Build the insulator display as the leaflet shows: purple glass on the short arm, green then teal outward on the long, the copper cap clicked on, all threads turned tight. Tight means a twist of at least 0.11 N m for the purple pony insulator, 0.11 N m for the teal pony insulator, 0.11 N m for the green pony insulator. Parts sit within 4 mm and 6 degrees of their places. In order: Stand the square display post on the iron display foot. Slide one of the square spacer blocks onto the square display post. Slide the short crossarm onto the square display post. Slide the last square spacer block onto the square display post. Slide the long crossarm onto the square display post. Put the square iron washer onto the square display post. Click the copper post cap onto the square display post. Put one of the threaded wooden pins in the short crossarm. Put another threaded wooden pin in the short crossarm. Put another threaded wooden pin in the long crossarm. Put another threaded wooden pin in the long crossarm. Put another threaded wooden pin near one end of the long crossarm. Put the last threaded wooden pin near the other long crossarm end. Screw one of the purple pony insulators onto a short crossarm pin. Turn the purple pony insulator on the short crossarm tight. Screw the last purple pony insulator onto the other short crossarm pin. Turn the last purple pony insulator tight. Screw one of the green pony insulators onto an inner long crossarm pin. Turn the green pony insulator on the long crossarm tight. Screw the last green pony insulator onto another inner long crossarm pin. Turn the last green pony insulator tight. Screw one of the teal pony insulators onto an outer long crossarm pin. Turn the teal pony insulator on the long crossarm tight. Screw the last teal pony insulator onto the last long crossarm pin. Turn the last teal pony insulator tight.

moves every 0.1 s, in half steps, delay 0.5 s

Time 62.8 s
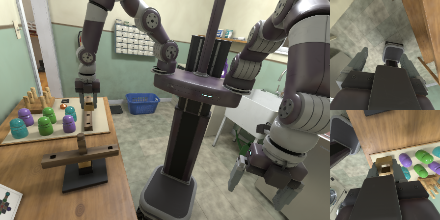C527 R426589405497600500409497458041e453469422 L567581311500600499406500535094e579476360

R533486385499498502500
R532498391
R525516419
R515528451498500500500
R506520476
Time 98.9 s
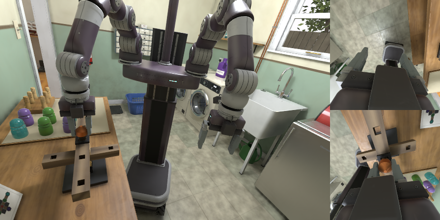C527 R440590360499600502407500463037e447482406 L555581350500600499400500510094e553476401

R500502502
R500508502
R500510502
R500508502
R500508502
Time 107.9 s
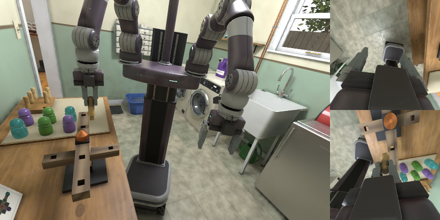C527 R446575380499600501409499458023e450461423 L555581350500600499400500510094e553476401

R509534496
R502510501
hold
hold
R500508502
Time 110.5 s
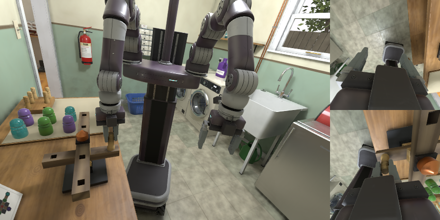C527 R462601370500600500409500458037e460483405 L555581350500600499400500510094e553476402

R500436502
R500424502
R491428506500502500500
R452452529500512500500
R408482552498524500500
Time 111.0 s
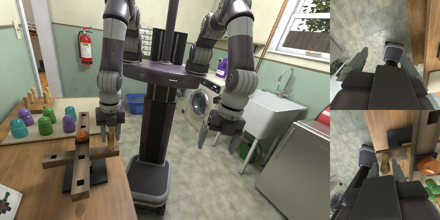C527 R462598370500600500409500458040e460481406 L555581350500600499400500510094e553476402

R388500563498528500500
R385508566498530500500
R385512566496530501500
R387514568497530503500
R385516568497530505500
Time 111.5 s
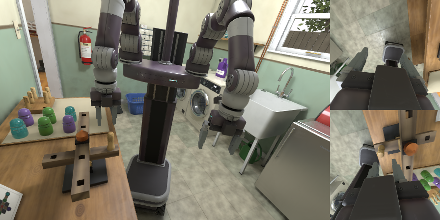C527 R448584377500600498405499469040e454468415 L555581350499600499400500510094e553476402

R385518568495530505500
R387518566496530507500
R387516568498530507500
R387518568498530507500
R385518568498530507500
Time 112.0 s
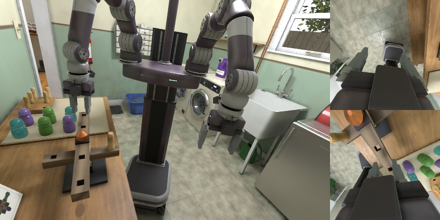C527 R417588394498600495400498497040e433467423 L555581350500600499400500510094e553476402

R387518568500530506500
R387518568500530506500
R385518568498530507500
R387518568497530505503
R387518568495530503500
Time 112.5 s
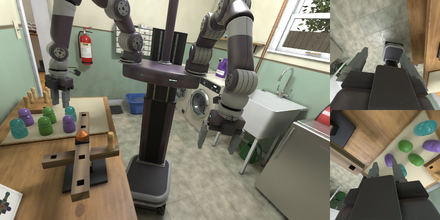C527 R386593412493599492403495526040e413471433 L554581350500600499400500510094e553476402

R389518567492530502500
R387520568490530502500
R389520567493530504500
R390518565495528503500
R394516562493528504500
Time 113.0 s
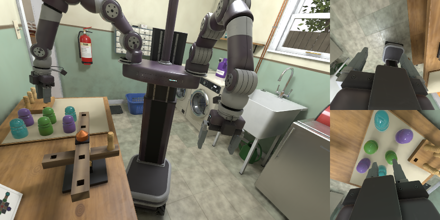C527 R354599429489599491415495552043e396481446 L554581350500600499400500510094e553476401

R414514552495524503500
R438510540497516503500
R467504523499510502500
R490500509499504502500
hold
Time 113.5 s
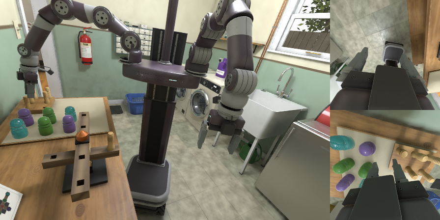C527 R327604444486598488430499571043e382497460 L554581350500600499400500510094e553476401

hold
R502520501
R500544502
R500550502
R502542501
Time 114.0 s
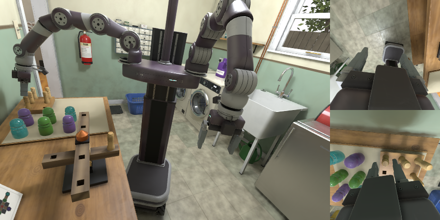C527 R318606449484598487436500577043e380504464 L554581350500600499400500510094e553476401

R502524501
hold
hold
hold
R502498501500500500460
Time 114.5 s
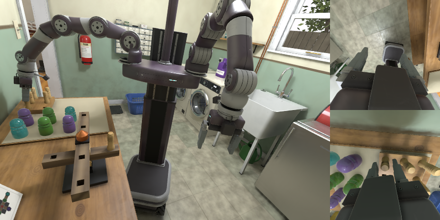C527 R318617449485598487436500577043e379513463 L554581350500600499400500510094e553476401

R502498501500500500460
R502498501500500500460
hold
R502492501
R502466501
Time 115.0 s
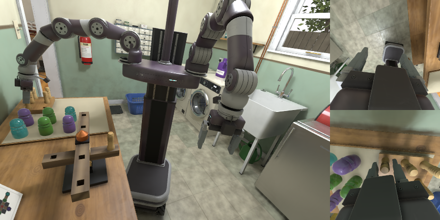C527 R318617449484598487436499577025e378514463 L554581350500600499400500510094e553476401

R502440501
R502426501
R506424499
R525424477
R551430450
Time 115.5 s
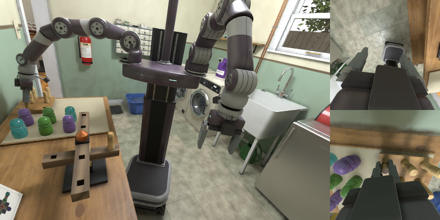C527 R318615449484598488436499577022e379512463 L554581350500600499400500510094e553476401

R573448428
R584466415
R589478412
R591486411
R589490412
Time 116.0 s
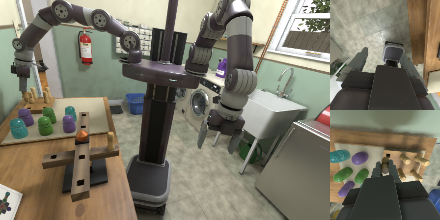C527 R323595443483598488436499577022e384492460 L554581351500600499400500510094e553476401

R589490412
R593492411
R593494411
R591496409
R591496409
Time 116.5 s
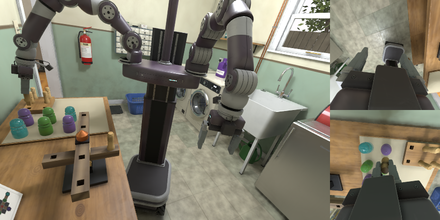C527 R350590417483598488436499577022e396479446 L554581350500600499400500510094e553476401

R591498411
R593498411
R593500411
R593500411
R591500409
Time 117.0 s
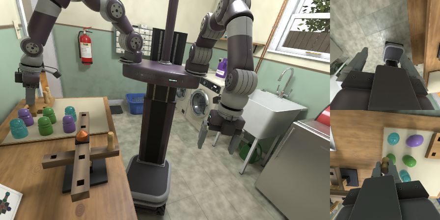C527 R374589393483598488436499577022e411475430 L554581350500600499400500510094e553476402

R591502409
R590504414
R585502419
R572502433
R553502450
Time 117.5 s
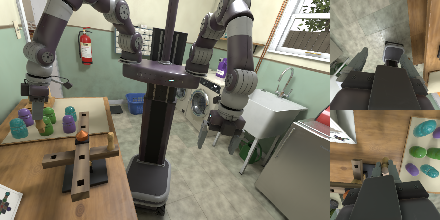C527 R399589368483598488436499577022e426478416 L554581350500600499400500510094e553476402

R529500474
R511498493
hold
hold
R497506503
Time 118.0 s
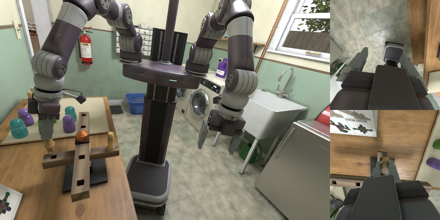C527 R418591350484598487436499577022e439485406 L555581350500600499400500510094e553476402

R495516503500502500500
R497520505
R499520504
R499510502500500498500
hold
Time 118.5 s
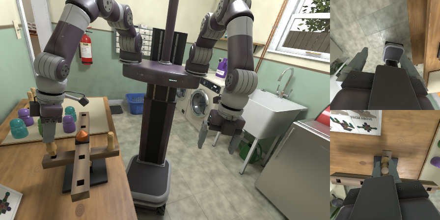C527 R418591350484598487436500577022e440486406 L555581350500600499400500510094e553476402

R500498502
hold
R500500502
R500512502
R500524502
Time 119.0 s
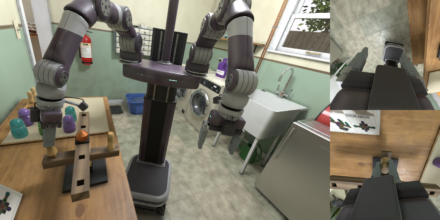C527 R417595350485598487436500577022e439489405 L555581350500600499400500510094e553476402

R499524502
R499514502
R500506502
hold
hold
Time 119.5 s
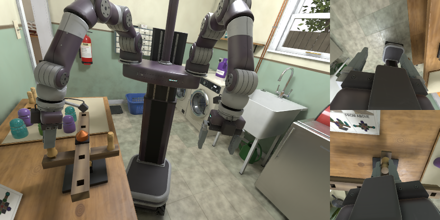C527 R418599350485598487436500577022e438491404 L555581350500600499400500510094e553476402

hold
R500500502500500500517
hold
hold
hold
R500480502
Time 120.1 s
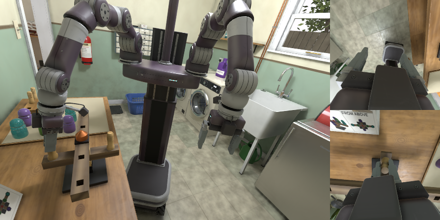C527 R417601350485598487436500577022e438493403 L555581350500600499400500510094e553476402

R500452502
R500434502
R500428502
R485440522500498500500
R461462557500496500500
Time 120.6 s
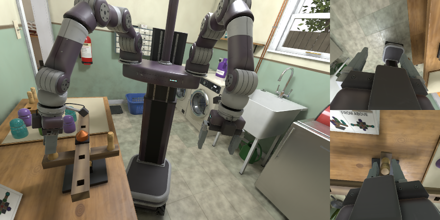C527 R417599350485598487436500577039e438492404 L555581350500600499400500510094e553476402

R441484585500496500500
R430502598502496500500
R427510603502494500500
R429514602500494500500
R431516602500494500500
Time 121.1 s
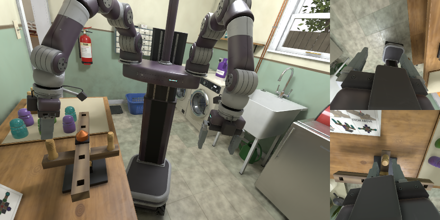C527 R415584353485598486435500576039e437478411 L555581350500600499400500510094e553476402

R431516602500494500500
R429516602502494501500
R429518602505496503500
R430518600505496505500
R431518602503494503500
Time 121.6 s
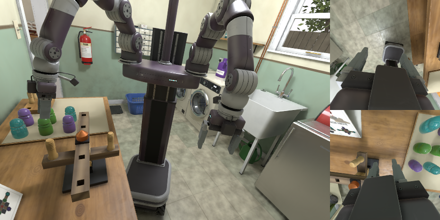C527 R396586379486598485431501573039e423472423 L554581350500600499400500510094e553476402

R431520602500494500500
R429520602498494500500e446520563 Le500504498
R429520604498494500503
R431520604500494500500
R431520604500494502500
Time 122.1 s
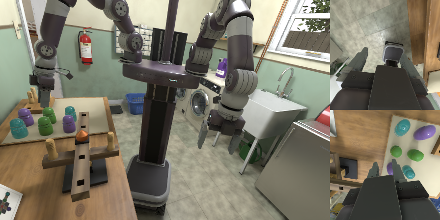C527 R374592409486598486427499568039e408473437 L554581350500600499400500510094e553476401

R433520601500494502500
R433520601500494502500
R431520602502496501500
R432520600502496501500
R434520599501494504500
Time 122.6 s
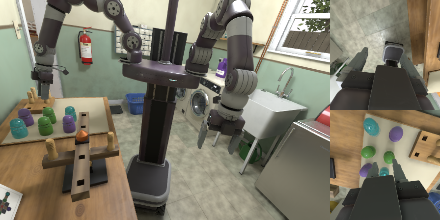C527 R354597436488598484423501564042e395481456 L554581351500600499400500510094e553476402

R443518586
R455512567500496502500
R472506544
hold
R499500504
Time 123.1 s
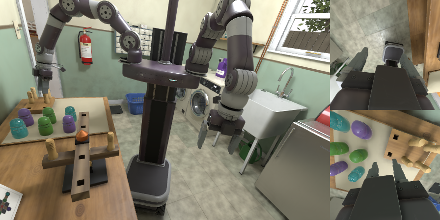C527 R337603460488598483420501560042e385493473 L554581350500600499400500510094e553476401

hold
hold
R504522501
R506546500502500501500
R504552499
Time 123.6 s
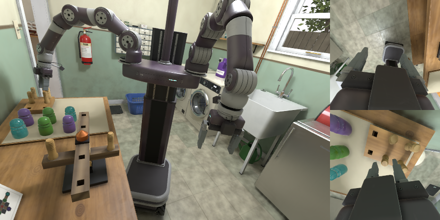C527 R328606473488598483418500558042e383499479 L554581350500600499400500510094e553476401

R502544500
R502524501
hold
hold
hold
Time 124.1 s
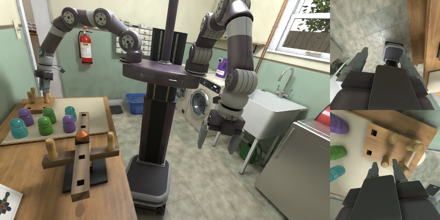C527 R328612473488598484418499558042e381505479 L554581351500600499400500510094e553476401

R500498502500500500460
R500498502500500500460
R502498501500500500463
hold
R502492501
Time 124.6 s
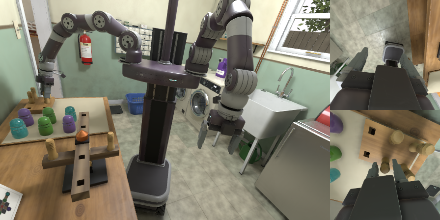C527 R328617472488598484418499558042e381508479 L554581350500600499400500510094e553476401

R502468501
R502440501
R502424501
R507424494
R524428463
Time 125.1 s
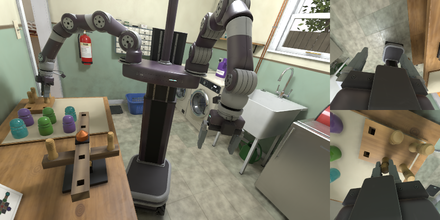C527 R328617472488598484418499558023e381508479 L554581350500600499400500510094e553476401

R544434429
R557442407
R563452398
R567456397
R570458400
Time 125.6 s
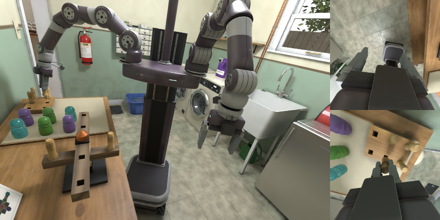C527 R330599469487598484419498558023e385492476 L554581351500600499400500510094e553476401

R573460397
R576462399
R578462400
R578464400
R580466401
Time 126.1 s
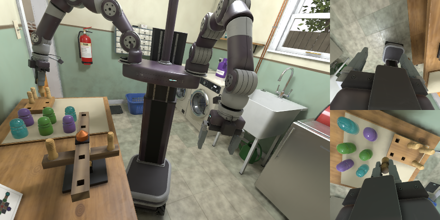C527 R347586442487598485419498558023e397475461 L554581350500600499400500510094e553476401

R581466403
R583466405500500500500
R586470406
R586470406498500499500
R588472408495500495500
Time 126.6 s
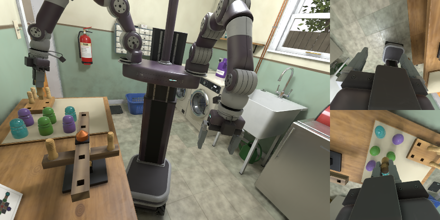C527 R368576415486598485418498558023e412465446 L554581350500600499400500510094e553476402

R593476409
R593478411497498495500
R594480413
R595482412500500498500
R600486413500500500500
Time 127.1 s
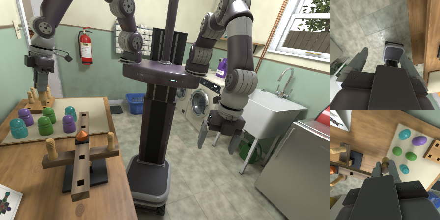C527 R389569391486598484419498558023e427460435 L554581350500600499400500510094e553476402

R601492417
R601498419
R602508421
R597524426
R587540435
